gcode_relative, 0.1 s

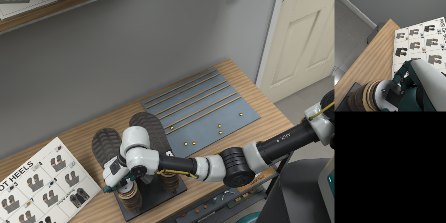R 643 -130 1025, -8 -11 -99, 90 42 -12, 32, tips 15 15 110, 16 77 110, 6 45 63, -10 43 57, -22 42 52. Base. Camera 442 268 1956, 4 -59 -81, -100 3 -7

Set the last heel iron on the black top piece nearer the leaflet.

G91 G1 X0.5 Y0.3 Z1.3 A0.0 B0.0 C0.0 S16.3
M100 (thumb) 1.0 -7.0 7.0
M100 (index) -1.0 8.0 9.0
M100 (middle) 0.0 -1.0 4.1
M100 (ring) 0.4 -0.7 1.5
M100 (little) -0.4 0.0 1.0
